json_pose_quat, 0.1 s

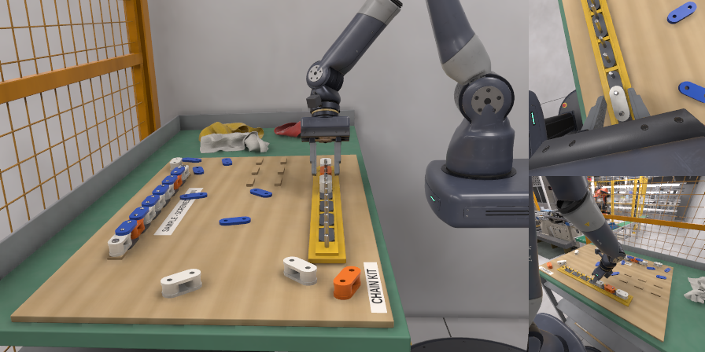R 414 78 77, 0 50 -87, 100 1 1, 40. Base. Camera 398 1256 422, 13 -95 -29, -99 -12 -5
{"arm": {"position": [0.414, 0.078, 0.077], "rotation": [0.181, -0.680, -0.686, -0.185], "gripper": 0.040}, "base": [0.000, 0.000, 0.000]}

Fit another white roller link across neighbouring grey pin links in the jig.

{"arm": {"position": [0.437, 0.065, 0.094], "rotation": [0.177, -0.706, -0.657, -0.194], "gripper": 0.080}}
